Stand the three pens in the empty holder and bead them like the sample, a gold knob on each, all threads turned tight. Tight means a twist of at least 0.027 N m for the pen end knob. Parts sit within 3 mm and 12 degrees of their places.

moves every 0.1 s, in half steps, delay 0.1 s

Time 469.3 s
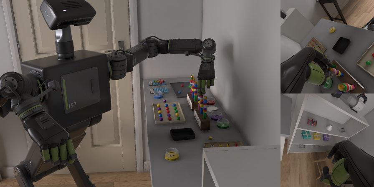C519 R446604418501600500582499442013t517527606i518567607m507544574r490540566l479539560e354582422 L569624598500600501531499595001t516463623i524442626m506453622r490457556l478458551e509577639

L498498500t500502500i500498500m500498500
Lt500503500i500496500m500495501
Lt500506501i500494500m500488502r500501501l500501501
Li499496500m501483503r500501502
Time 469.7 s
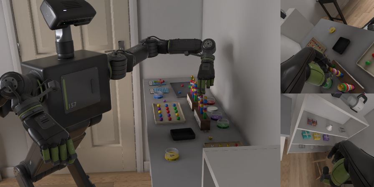C519 R446604418501600500582499442013t517527606i518567607m507544574r490540566l479539560e354582422 L569624598500600501531499595005t516465623i525439626m505452621r490457556l478458551e509577639

Lt499503500m501483503r500502506l500501504
Lt499501500i499501499m501487502r500501504l500501503
Lm500498501l501501506
Li500501500m500503501r500502503
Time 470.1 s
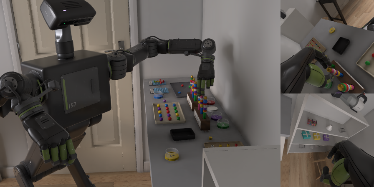C519 R446604418501600500582499442013t517527606i518567607m507544574r490540566l479539560e354582422 L569624598500600501531499595021t515470624i524435626m506433625r490459561l478460554e509577639

L499498498500492500500r500502503l501501504
L498498500500470500500r500501503l500500502
L498496500500448500500r500500502l500500501
L496496499500428500500
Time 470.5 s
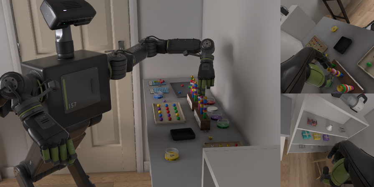C519 R446604418501600500582499442013t517527606i518567607m507544574r490540566l479539560e354582422 L569624598500600501521499598020t515470624i524436626m506436626r490461564l479461559e507576640

L496496499500418498500r500499501
L496496499500416498500r500499501
L496496499499418498500t500496500i500506499m500506499
L496496499499430498500
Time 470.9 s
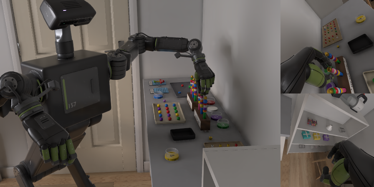C519 R446604418501600500582499442013t517527606i518567607m507544574r490540566l479539560e354582422 L568624598500600501463498593020t515470624i524436626m506436626r490460565l479461559e492572646

L499496498498452500500t500496500i500505500m500506500
L500498498500476500500t500496500i500504500m500499500
Li500504500m500499499
Lt500496500i500505500m500499499
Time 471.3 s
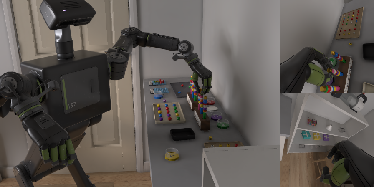C519 R446604418501600500582499442013t517527606i518567607m507544574r490540566l479539560e354582422 L568624598500600501431499572010t515466624i524442625m506440626r490460566l479461559e485565646

L500498498500506500500t500496500i500499500
L500500498500524500500t500497499i499502499m500503499
L500500498500542500500t501493497i499504498m500505498r500500498l500500498
L503500497500554502500t501490496i498507497m500507497r500500497l501500497
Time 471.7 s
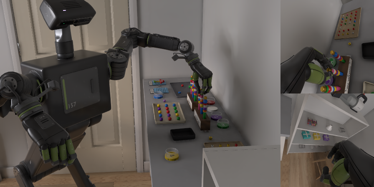C519 R446604418501600500582499442013t517527606i518567607m507544574r490540566l479539560e354582422 L568624598500600501437499577007t515463624i524443626m506439625r490460566l479461559e486567646

L503500497500562502500i499506498m500506498
L503500497500564500500i499506498r500500497l501499498
L503500497500566500500t499491497r500500497l500500498
L503500497502566500500t498490496m499506498l500500498
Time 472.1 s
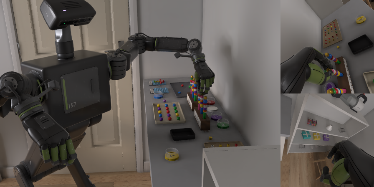C519 R446604418501600500582499442013t517527606i518567607m507544574r490540566l479539560e354582422 L568624598500600500477500597005t517462624i524445625m507440625r490460562l479460556e495574645

L503500497502562500500t497488496i498506498r500500497l500500498
L501500496500554500500t497486495i498507497m500506497l500499498
L500500498500540500500t497487495m500506497r500499497l500499498
L500500498502520500500l500499498
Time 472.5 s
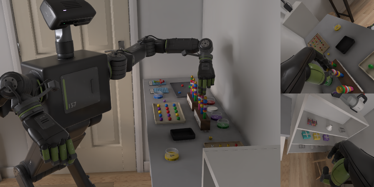C519 R446604418501600500582499442013t517527606i518567607m507544574r490540566l479539560e354582422 L569624597500600500523500597003t518461623i523445625m505441625r491460559l479460554e507576640

Lt496487495
Lt495488495r499499499l500499499
hold
Lt497492498i499504499m500504499r500499500
Lt499499500i500501500m500501500r501500500l500501500
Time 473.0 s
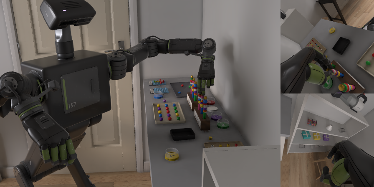C519 R446604418501600500582499442013t517527606i518567607m507544574r490540566l479539560e354582422 L569624597500600501531499595003t518461623i523445625m505442624r490458557l478458551e509577639

Lt500502500i500498500m500498500
Lt500503500i500496500m500496500r500501500
Lt499504500i500496500m500495500
hold
Lt499503500i500496500m500499500r500501502l501500501
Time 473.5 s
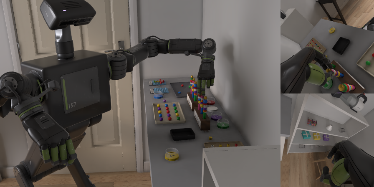C519 R446604418501600500582499442013t517527606i518567607m507544574r490540566l479539560e354582422 L569624597500600501531499595010t519465624i524442625m505438625r491459557l478459551e509577639

Lt498503500i500496500m501500500r500500504l500501503
Lt498503500r500500503l500501503
Lt498502500r499499505l500501505
L499496498500490500500i500499500r499500504
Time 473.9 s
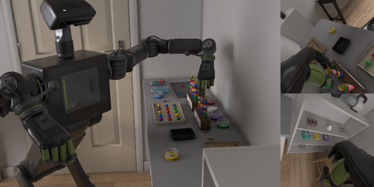C519 R446604418501600500582499442013t517527606i518567607m507544574r490540566l479539560e354582422 L569624597500600501531499595017t517468624i524437625m506437625r491460560l478460554e509577639

L499496498500470500500l501500504
L498498500500448500500r500500502
L498498501500428500500t499501501m500499501r500500502
L498496500500418498500
